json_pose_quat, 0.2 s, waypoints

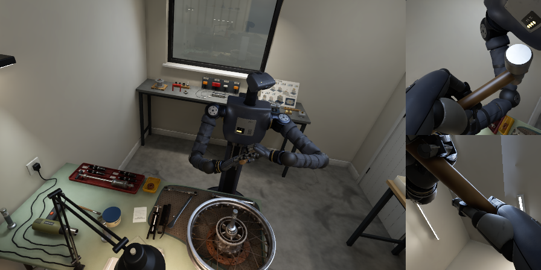R 582 15 459, 51 85 -10, -21 24 95, 39, tips 75 79 90, 25 127 109, 4 140 113, -17 135 106, -39 119 90. L 403 15 417, -14 -63 -76, 53 60 -60, 0, tips 13 -50 117, 21 -53 124, 4 -55 123, -12 -53 119, -27 -54 108. Base. Camera 1421 -164 1157, -84 -7 -54, -15 98 11
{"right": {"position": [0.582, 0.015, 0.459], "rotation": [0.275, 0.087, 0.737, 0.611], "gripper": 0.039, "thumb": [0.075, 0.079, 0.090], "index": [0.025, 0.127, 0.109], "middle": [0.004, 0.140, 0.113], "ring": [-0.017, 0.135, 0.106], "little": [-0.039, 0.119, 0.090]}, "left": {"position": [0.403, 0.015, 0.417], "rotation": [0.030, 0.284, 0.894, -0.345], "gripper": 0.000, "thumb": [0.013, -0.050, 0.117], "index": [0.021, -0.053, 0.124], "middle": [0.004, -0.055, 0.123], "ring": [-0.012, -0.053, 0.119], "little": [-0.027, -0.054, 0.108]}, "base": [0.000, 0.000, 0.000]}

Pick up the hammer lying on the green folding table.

{"right": {"position": [0.579, 0.013, 0.460], "rotation": [0.255, 0.085, 0.742, 0.615], "gripper": 0.000, "thumb": [0.041, 0.070, 0.100], "index": [0.021, 0.041, 0.067], "middle": [0.005, 0.038, 0.073], "ring": [-0.010, 0.036, 0.081], "little": [-0.025, 0.044, 0.089]}, "left": {"position": [0.404, 0.017, 0.417], "rotation": [0.028, 0.282, 0.895, -0.345], "thumb": [0.017, -0.068, 0.108], "index": [0.019, -0.028, 0.111], "middle": [0.005, -0.046, 0.119], "little": [-0.026, -0.049, 0.106]}, "base": [0.000, 0.000, -0.001]}
